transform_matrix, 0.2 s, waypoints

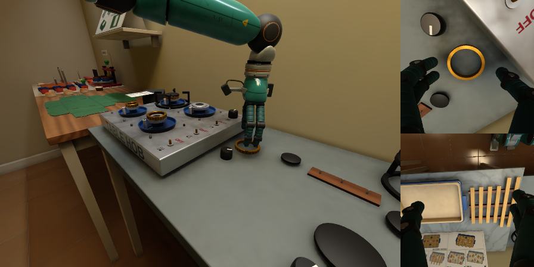R 238 -435 274, 0 0 -100, 0 100 0, 126, tips 0 -75 146, 12 74 147, -12 74 147. L 550 255 50, -1 1 -100, 76 65 0, 86, tips 0 52 145, 12 -51 147, -12 -51 146. Base. Head 45 26. Camera 173 65 241, 63 64 -44, 71 -71 0
right matrix: -1.000 -0.001 0.004 0.238 -0.001 1.000 0.002 -0.435 -0.004 0.002 -1.000 0.274; gripper: 0.126; thumb: 0.000 -0.075 0.146; index: 0.012 0.074 0.147; middle: -0.012 0.074 0.147
left matrix: -0.647 0.763 -0.014 0.550 0.763 0.647 0.009 0.255 0.016 -0.004 -1.000 0.050; gripper: 0.086; thumb: 0.000 0.052 0.145; index: 0.012 -0.051 0.147; middle: -0.012 -0.051 0.146
base: 0.000 0.000 0.000
head: 0.787 0.454

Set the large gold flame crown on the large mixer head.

right matrix: -1.000 -0.001 0.004 0.237 -0.001 1.000 0.003 -0.435 -0.004 0.003 -1.000 0.274
left matrix: -0.644 0.765 -0.005 0.551 0.765 0.644 0.005 0.254 0.007 -0.001 -1.000 0.039; index: 0.012 -0.051 0.146
head: 0.784 0.453
